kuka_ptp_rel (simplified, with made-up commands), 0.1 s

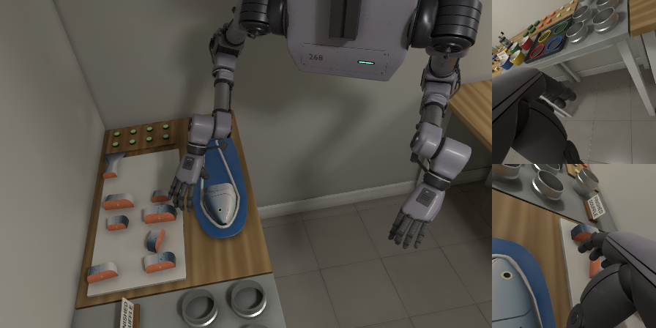R joints -49 35 118 0 -32 35, 241 -400 100, 0 -4 -100, 100 -3 0, 96, tips 15 -29 113, 28 123 113, 5 125 113, -18 123 110, -43 118 91. L joints -45 5 139 19 -60 -26, 219 235 149, 0 0 -100, -90 44 0, 96, tips 15 12 123, 26 -105 124, 5 -106 125, -16 -106 122, -40 -102 103. Torso joints 710. Base. Camera 972 129 1027, -66 -31 -68, -36 93 -8

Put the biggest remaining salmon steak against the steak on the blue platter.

R: PTP_REL {A1 0.30, A2 4.77, A3 -0.76, A4 10.23, A5 2.65, A6 -10.14}
R: SET_thumb({thumb_x 0.1, thumb_y 0.7, thumb_z 0.9})
R: SET_index({index_x 0.0, index_y -1.6, index_z -0.2})
